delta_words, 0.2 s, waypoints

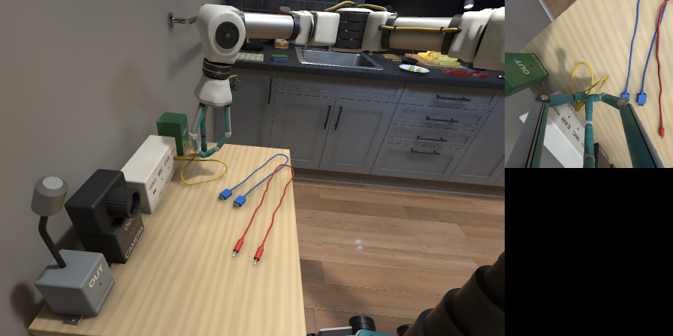R -98 366 577, -15 99 1, 42 7 -90, 2, tips 0 -12 198, 0 1 199, -8 5 198. Camera 445, 4 58 82, 100 -6 0

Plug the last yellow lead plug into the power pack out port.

R down 4 away 54 tipnear 2 cw 11 tipleft 2 close 2t500506498i492494496m506497498
